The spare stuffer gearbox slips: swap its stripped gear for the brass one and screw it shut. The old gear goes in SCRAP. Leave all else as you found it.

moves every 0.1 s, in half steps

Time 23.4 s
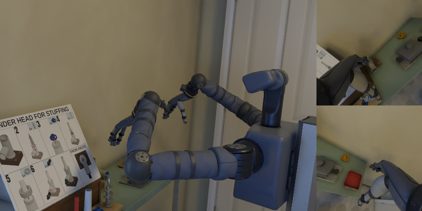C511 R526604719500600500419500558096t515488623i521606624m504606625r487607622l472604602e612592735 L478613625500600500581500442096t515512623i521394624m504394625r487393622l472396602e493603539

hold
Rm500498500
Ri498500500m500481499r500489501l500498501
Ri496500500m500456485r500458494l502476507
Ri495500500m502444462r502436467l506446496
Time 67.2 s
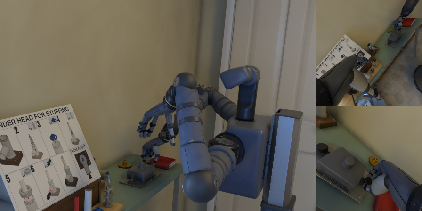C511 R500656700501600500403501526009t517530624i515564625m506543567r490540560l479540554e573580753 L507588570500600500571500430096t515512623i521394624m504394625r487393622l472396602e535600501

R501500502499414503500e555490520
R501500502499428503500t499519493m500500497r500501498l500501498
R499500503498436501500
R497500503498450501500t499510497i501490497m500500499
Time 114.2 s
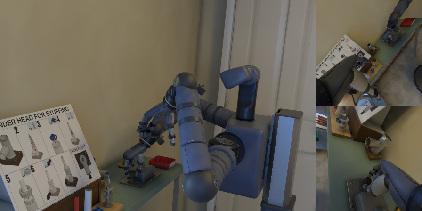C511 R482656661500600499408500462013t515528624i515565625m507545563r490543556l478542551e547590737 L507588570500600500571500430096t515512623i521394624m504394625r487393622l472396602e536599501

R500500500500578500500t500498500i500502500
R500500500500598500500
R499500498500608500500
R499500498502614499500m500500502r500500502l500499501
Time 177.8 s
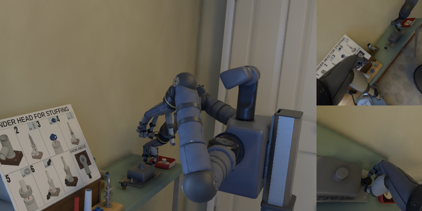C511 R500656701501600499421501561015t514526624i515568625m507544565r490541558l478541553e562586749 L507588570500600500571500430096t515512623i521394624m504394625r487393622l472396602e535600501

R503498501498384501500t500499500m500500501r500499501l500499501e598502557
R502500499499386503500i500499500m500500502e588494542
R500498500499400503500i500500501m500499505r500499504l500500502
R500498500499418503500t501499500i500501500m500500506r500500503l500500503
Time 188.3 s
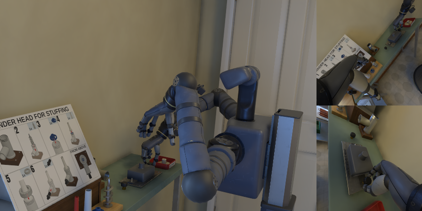C511 R500656701500600500408500460013t515527625i515566626m507543574r490540565l479539559e582581758 L507588570500600500572500430096t515512623i521394624m504394625r487393622l472396602e535600501

R500502500499558498500t501511497i502488497m500500497r500501498l500500498
R500500500500570500500t502518494i503481493r500500497
R500500500501584502500t503518494i503480493m500500497l501500497
R500500500503596501500t503519494i503479493m500500497r500500497
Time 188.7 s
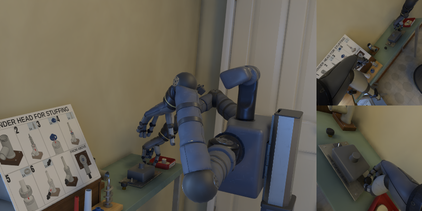C511 R500656701501600499401501511010t514529624i515565625m507544572r490540563l479539557e577583756 L507588570500600500572500430096t515512623i521394624m504394625r487393622l472396602e535600501

R500498500502606499500m500500497r500500497l501500498e416486453
R500500500501610497500m500500497l500500498
R500500500502614499500m500500497r500500497l500500498
R500498500502612499500t503517495i503482494
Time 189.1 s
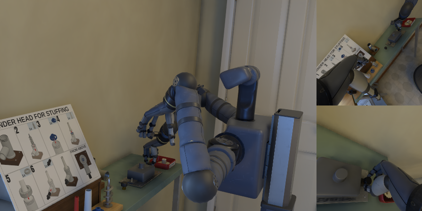C511 R500656701500600499430501572010t514529624i515564625m507544569r491540560l479539555e559582745 L507588570500600500572500430096t515512623i521394624m504394625r487393622l472396602e535600501

R502498499501580497500t501508498i501492498m500500499r500500499
R502498499501532497500t500499500i500501500m500500502r500500502l500500501
R502500499501474497500t500498500i500502500r500500502e514486510
R502500499500422500500t500497500i500503500
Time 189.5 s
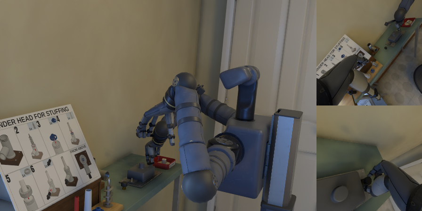C511 R500656701500600499461501592013t514527624i515567626m507544569r491540561l479539555e553582740 L507588570500600500571500430096t515512623i521394624m504394625r487393622l472396602e535600501

R502500499498394501500
R503500501498386501500
R501498502500388500500
R500498500501394502500m500500501r500500501l500500501e583506545
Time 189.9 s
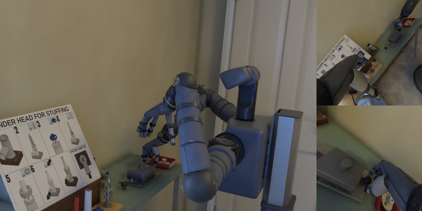C511 R500656701501600499411501545016t514525624i515568626m507544569r491540561l479539555e571582753 L507588570500600500571500430096t515512623i521394624m504394625r487393622l472396602e535600501

R500500500499404503500m500500502r500500502l500500502e566492528
R500500500498420501500t501500500
R500498500498430501500m499500502r500500502l500500502
R500498500498438501500t501503501i500495500m499500504r499501504l500500503
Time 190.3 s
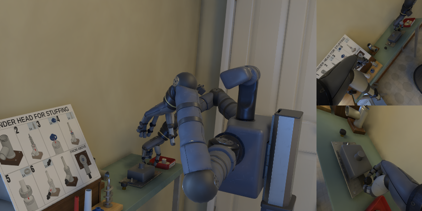C511 R500656701501600501403501475016t515525624i515568626m507544571r491540563l479539557e580581757 L507588570500600500571500430096t515512623i521394624m504394625r487393622l472396602e535600501

R499498503496464501500t500504500
R498500501498494501500t500504500
R500502500500528500500t500504499i500495499
R502500499502554499500t501510497i502489496m500500497r500500497l501500498
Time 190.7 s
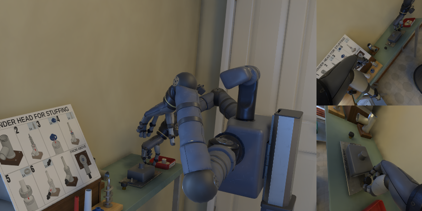C511 R500656701501600499405500468013t515527625i515566626m506544574r490541566l478539560e581581757 L507588570500600500572500430096t515512623i521394624m504394625r487393622l472396602e535600501

R500500500500566500500t502516495i502483494
R498500501500580500500t503518494i503480493m500500497l501500497
R500500500500594500500t503519494i503480493m500500497r500500497l501500497
R500498500502604499500m500500497
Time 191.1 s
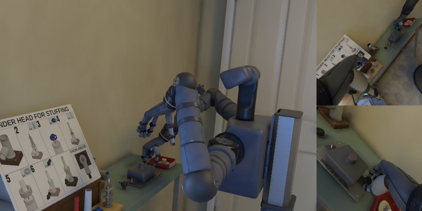C511 R500656701501600499403501525010t515529624i515565625m506544571r490540563l479540557e573581754 L507588570500600500572500430096t515512623i521394624m504394625r487393622l472396602e535600501

R500498500502610499500m500500497r500500497l500500498e410488442
R500498500502612499500m500500497r500500497l500500498
R500498500502614499500
R499498498502588499500m500500497r500501497l500501498
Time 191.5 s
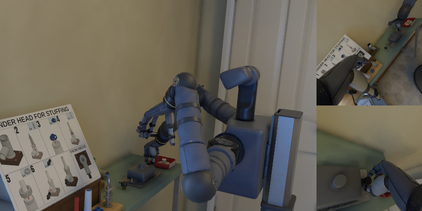C511 R500656701500600499452501588011t515529624i516564625m506544567r490540559l479540554e555581742 L507588570500600500572500430096t515512623i521394624m504394625r487393622l472396602e535600502

R501498497501544497500
R502498499m500500497r500501498l500501498
hold
R502498499500500500500
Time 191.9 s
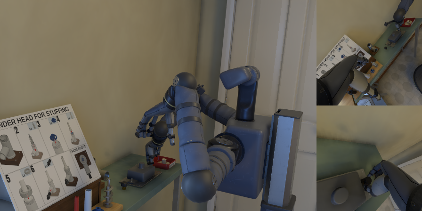C511 R500656701500600499470501595010t515529624i516564625m506544564r490541557l478541552e551582739 L507588570500600500571500430096t515512623i521394624m504394625r487393622l472396602e535600502

Rm500501499r500501499l500501499
hold
Rt501509498i501490498
R502498499500498500500t500499500i500499500m500499501r500499501l500499501
R500498500500472500500t500498500i500501500
R500500500498430501500t500497500i500502500
